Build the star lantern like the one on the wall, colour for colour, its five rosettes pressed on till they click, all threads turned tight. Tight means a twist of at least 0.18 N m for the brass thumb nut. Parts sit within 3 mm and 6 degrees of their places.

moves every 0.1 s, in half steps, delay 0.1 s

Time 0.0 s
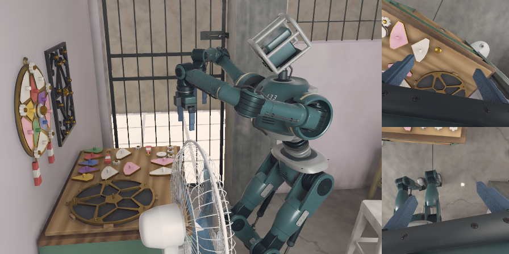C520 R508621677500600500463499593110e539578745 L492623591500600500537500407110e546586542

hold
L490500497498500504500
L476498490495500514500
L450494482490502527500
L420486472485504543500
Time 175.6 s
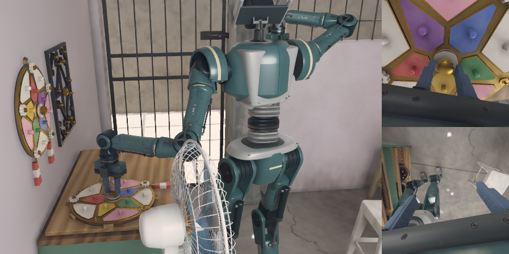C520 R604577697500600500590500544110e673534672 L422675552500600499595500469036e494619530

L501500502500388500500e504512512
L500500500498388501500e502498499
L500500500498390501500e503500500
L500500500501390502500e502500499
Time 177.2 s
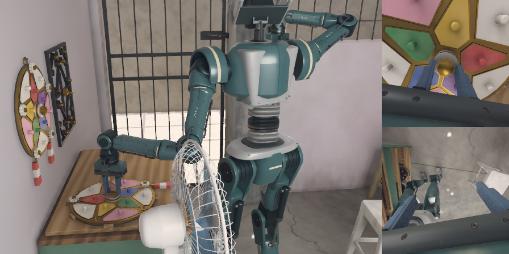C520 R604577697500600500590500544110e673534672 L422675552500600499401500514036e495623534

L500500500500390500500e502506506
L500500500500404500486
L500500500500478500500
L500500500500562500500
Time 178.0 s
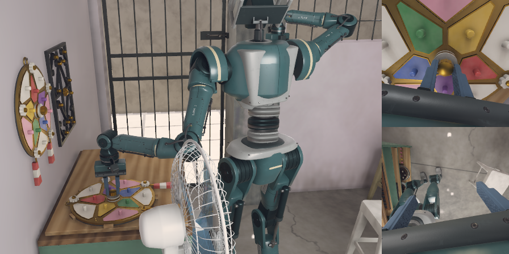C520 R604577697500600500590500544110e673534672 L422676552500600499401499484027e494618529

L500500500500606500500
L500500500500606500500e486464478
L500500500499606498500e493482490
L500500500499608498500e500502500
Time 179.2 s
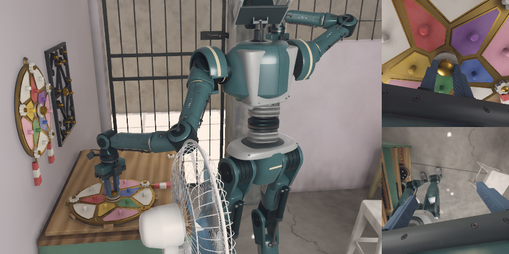C520 R604577697500600500590499544110e673534672 L422676552500600499570501571027e490609523

L502500499499606498500e501504502
L500500497499606498500e500500500
L500500497499606498500e499498498
L500500497499606498500e501502502
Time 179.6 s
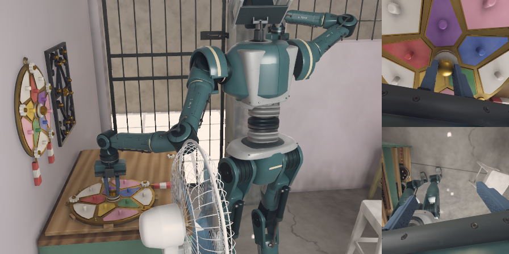C520 R604577697500600500590500544110e673534672 L422676552500600499600500499027e491608523

L500500497499606498500e499498498
L499500498499608498500e498496497
L499500498499608498500e501502502
L499500498499608498500e498492497
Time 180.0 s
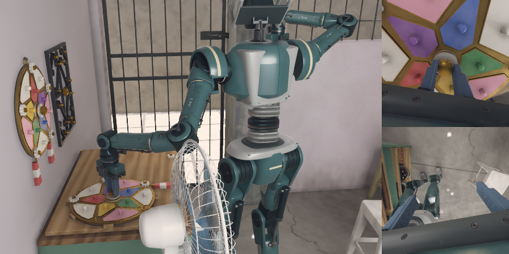C520 R604577697500600500590500544110e673535672 L422676552500600499569500428027e490608523

L499500498498606501500
L499500498498600501500
L499500498499564498500
hold
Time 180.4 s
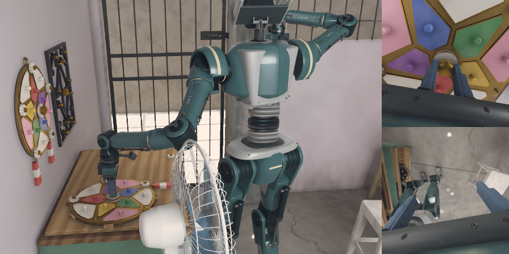C520 R604577697500600500590500544110e673534672 L422676552499600499499499400027e489603520

hold
L500500500498500501500
Le504506502
hold
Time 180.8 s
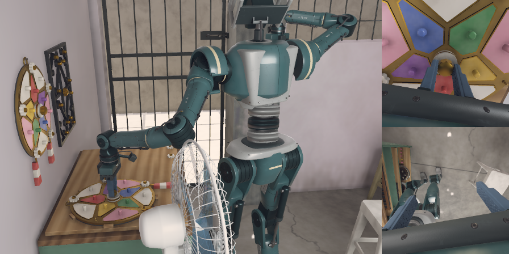C520 R604577697500600500590500544110e673534672 L422676552500600499488499401027e487602520

hold
L499500498500456500510
L499500498501412502509e516534515
L500500500501394502500
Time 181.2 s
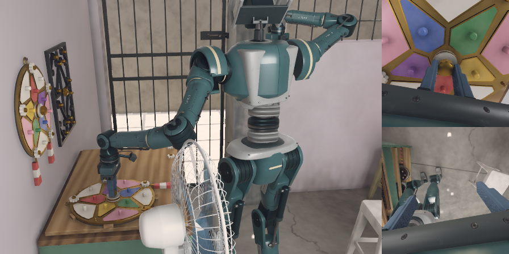C520 R604577697500600500590500544110e673534672 L422676552500600499501499400031e488604521

L501500502500394500500e518544524
L500500500500394500500
L500500500498392501500e514542529
L500500500498394501500
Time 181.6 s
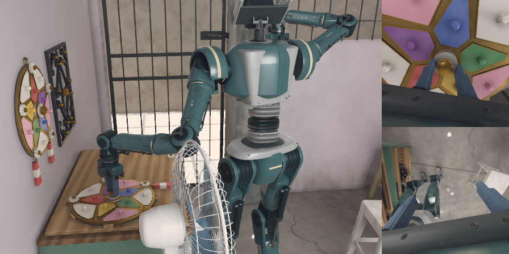C520 R604577697500600500590500544110e673534672 L422676552500600499572500430036e492613526

L501500502500394500500e514544537
L500500500500394500500
L500500500500394500500e508526524
L500500500501394502500e504506505
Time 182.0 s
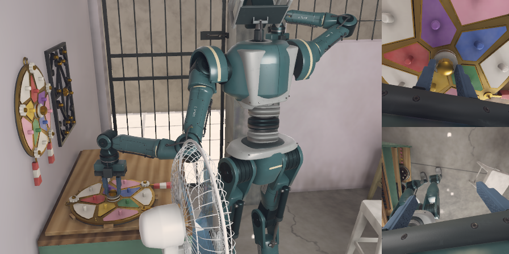C520 R604577697500600500590499544110e673534672 L422676552500600499600500503036e495622533

L500500500500394503500e500498497
L500500500500394500500e501502502
L500500500500394500500e499504506
L500500500500394500500e501502502
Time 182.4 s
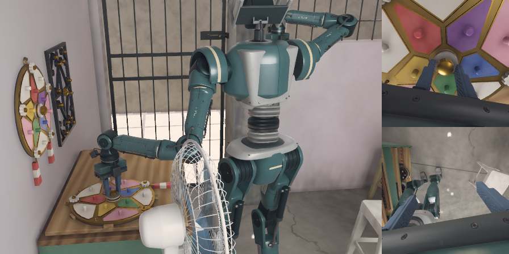C520 R604577697500600500590500544110e673534672 L422676552500600499568501573036e495623534

L500500500500394500500e499496496
L500500500500394500500e500496497
L500500500498392501500e502502503
L500500500500394503500e501502502
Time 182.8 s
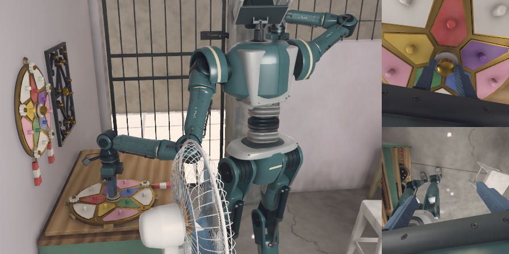C520 R604577697500600500590499544110e673534672 L422676552500600499495501600036e495623534

L500500500501394502500e502500499
L500500500500394500500e499498498
L500500500500394500500e498500501
L500500500500394500500e499498498
